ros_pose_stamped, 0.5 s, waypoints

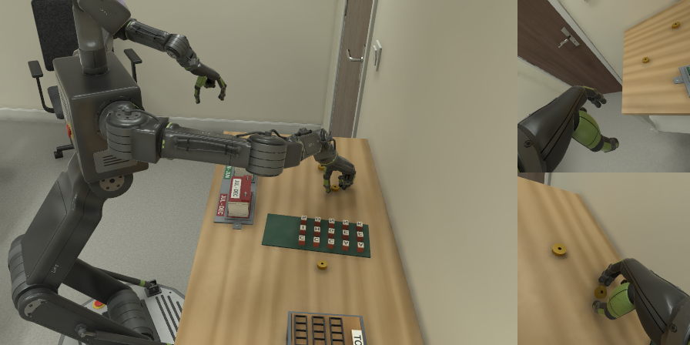R 651 -236 15, 0 1 -100, 100 1 0, 38, tips 15 21 125, 23 73 125, 6 73 125, -10 40 67, -22 39 60. L 433 261 145, 0 0 -100, -100 0 0, 73, tips 15 -3 124, 24 -90 125, 6 -90 125, -10 -40 66, -21 -39 59. Base. Camera -155 -1224 880, 40 74 -55, 89 -45 3
right_pose: {position: {x: 0.6511, y: -0.2360, z: 0.0147}, orientation: {x: -0.704, y: -0.710, z: -0.003, w: 0.003}}
right_gripper: {position: 0.0376}
right_thumb: {thumb_x: 0.0147, thumb_y: 0.0206, thumb_z: 0.1246}
right_index: {index_x: 0.0235, index_y: 0.0731, index_z: 0.1255}
right_middle: {middle_x: 0.0064, middle_y: 0.0734, middle_z: 0.1249}
right_ring: {ring_x: -0.0099, ring_y: 0.0401, ring_z: 0.0666}
right_little: {little_x: -0.0215, little_y: 0.0392, little_z: 0.0599}
left_pose: {position: {x: 0.4326, y: 0.2607, z: 0.1453}, orientation: {x: 0.707, y: -0.707, z: 0.001, w: 0.002}}
left_gripper: {position: 0.0727}
left_thumb: {thumb_x: 0.0146, thumb_y: -0.0027, thumb_z: 0.1242}
left_index: {index_x: 0.0237, index_y: -0.0904, index_z: 0.1253}
left_middle: {middle_x: 0.0064, middle_y: -0.0904, middle_z: 0.1253}
left_ring: {ring_x: -0.0097, ring_y: -0.0398, ring_z: 0.0659}
left_little: {little_x: -0.0212, little_y: -0.0386, little_z: 0.0592}
base: {forward: 0.0000, left: 0.0000, turn_left: 0.000}

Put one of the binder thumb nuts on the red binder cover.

right_pose: {position: {x: 0.6502, y: -0.2366, z: 0.0100}, orientation: {x: -0.705, y: -0.710, z: -0.001, w: 0.001}}
right_gripper: {position: 0.0050}
right_thumb: {thumb_x: 0.0147, thumb_y: 0.0336, thumb_z: 0.1245}
right_index: {index_x: 0.0237, index_y: 0.0583, index_z: 0.1253}
right_middle: {middle_x: 0.0064, middle_y: 0.0609, middle_z: 0.1248}
right_little: {little_x: -0.0213, little_y: 0.0392, little_z: 0.0601}
left_pose: {position: {x: 0.4329, y: 0.2605, z: 0.1453}, orientation: {x: 0.707, y: -0.707, z: 0.001, w: 0.002}}
left_thumb: {thumb_x: 0.0147, thumb_y: -0.0027, thumb_z: 0.1242}
left_index: {index_x: 0.0236, index_y: -0.0912, index_z: 0.1252}
left_middle: {middle_x: 0.0064, middle_y: -0.0912, middle_z: 0.1253}
left_ring: {ring_x: -0.0098, ring_y: -0.0399, ring_z: 0.0660}
left_little: {little_x: -0.0209, little_y: -0.0387, little_z: 0.0588}
